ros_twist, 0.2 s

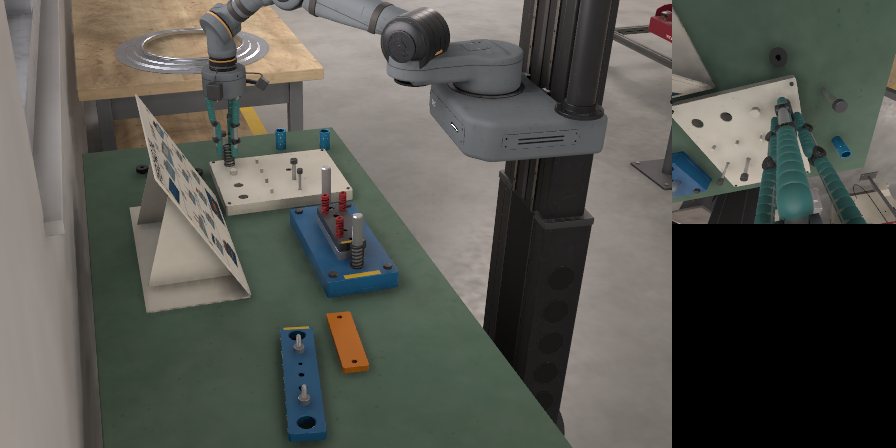R 559 -330 68, 0 1 -100, 57 -82 -1, 27. Base. Camera 685 1518 879, -18 -86 -48, -98 20 1

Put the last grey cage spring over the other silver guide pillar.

twist: {linear: {x: 0.003, y: 0.000, z: -0.006}, angular: {x: 0.00, y: 0.00, z: 0.00}}
gripper: {position: 0.020}
cmd_vel: {linear: {x: 0.000, y: 0.000}, angular: {z: 0.00}}
